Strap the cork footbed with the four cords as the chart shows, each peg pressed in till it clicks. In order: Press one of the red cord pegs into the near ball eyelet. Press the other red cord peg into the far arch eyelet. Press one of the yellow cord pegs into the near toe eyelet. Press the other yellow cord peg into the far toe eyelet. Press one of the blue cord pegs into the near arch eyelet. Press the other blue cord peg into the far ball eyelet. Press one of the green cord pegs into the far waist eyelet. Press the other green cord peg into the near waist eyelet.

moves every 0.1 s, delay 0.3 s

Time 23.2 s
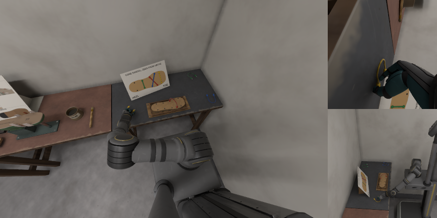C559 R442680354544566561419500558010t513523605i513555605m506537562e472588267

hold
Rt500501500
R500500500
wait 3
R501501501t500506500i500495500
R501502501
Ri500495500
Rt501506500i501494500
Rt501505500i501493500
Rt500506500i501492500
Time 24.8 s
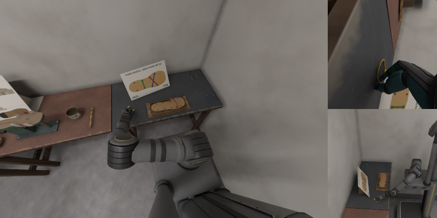C559 R442680354543566561419500558000t512531605i513551607m506537562e471588267

Rt501508498m500500498
hold
Rm500500499
hold
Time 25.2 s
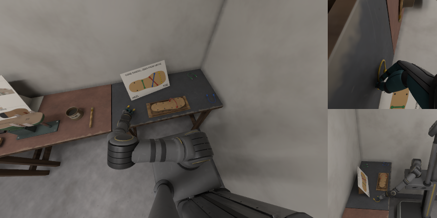C559 R442680354543566561419500558000t513535605i513549606m506537560e471588267

Rm500500499
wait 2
R503492501497501501500
R505482501495501503500e506482499
R508470503491502507500e511470499
R513465503488503510500m500500499e515464499
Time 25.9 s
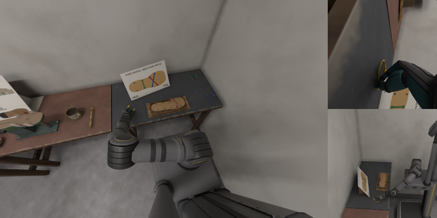C559 R442680354543566561419500558000t513535605i513548607m506537558e471588267

R518464503485504512500e519459503
R523465503484505512500e525453514
R528468503484505512500e536445531
R530470503484505513500
